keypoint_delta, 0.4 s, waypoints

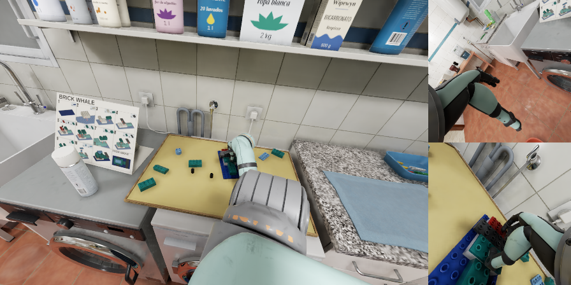R 118 539 599, 0 99 12, -10 -12 99, 27, tips 14 12 91, 13 66 91, 5 37 62. L -524 337 -14, 0 100 0, 91 0 -41, 81, tips 13 10 103, 18 -89 104, 3 -90 105. Base. Head -66 36. Camera 1431, 4 61 79, 100 -7 0

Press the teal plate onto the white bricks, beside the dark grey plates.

R501481500497499504497497504t500501500i500500500m500500500 L501500503499499500499499500 B500500500
